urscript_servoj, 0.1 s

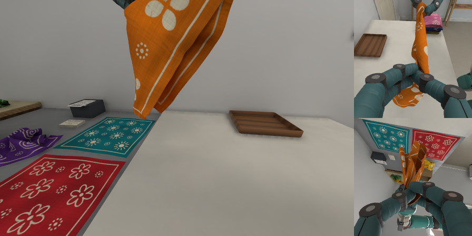R joints 88 76 -53 117 -52 50 47, 409 -47 1168, 7 82 -57, -97 -7 -22, 0, tips 0 -5 143, 12 3 144, -12 7 146. L joints 107 86 -86 112 -27 50 -152, 426 111 1143, 2 -81 -58, -100 -1 -2, 0, tips 0 5 144, 12 0 144, -12 -7 146. Torso joints 472. Base. Head 8 24. Camera 199 13 1058, 91 13 -41, 14 -99 0
servoj([1.5374, 1.3330, -0.9176, 2.0506, -0.9083, 0.8802, 0.8158]) # right
rq_move(255) # right
set_thumb([0.000, -0.005, 0.143]) # right
set_index([0.012, 0.003, 0.144]) # right
set_middle([-0.012, 0.007, 0.146]) # right
servoj([1.8738, 1.5080, -1.4999, 1.9505, -0.4770, 0.8700, -2.6463]) # left
rq_move(255) # left
set_thumb([0.000, 0.005, 0.144]) # left
set_index([0.012, 0.000, 0.144]) # left
set_middle([-0.012, -0.007, 0.146]) # left
set_torso([0.472])
set_base([0.000, 0.000, 0.0000])
set_head([0.1380, 0.4175])

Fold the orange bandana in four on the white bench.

servoj([1.6837, 1.3152, -0.9553, 2.0274, -0.9926, 0.9846, 0.9212]) # right
set_thumb([0.000, 0.005, 0.138]) # right
set_index([0.012, -0.002, 0.142]) # right
set_middle([-0.012, -0.003, 0.141]) # right
servoj([1.8873, 1.5095, -1.5444, 1.9559, -0.4373, 0.8457, -2.6871]) # left
set_thumb([0.000, -0.004, 0.139]) # left
set_index([0.012, 0.004, 0.142]) # left
set_middle([-0.012, 0.002, 0.142]) # left
set_base([0.000, 0.000, -0.0001])
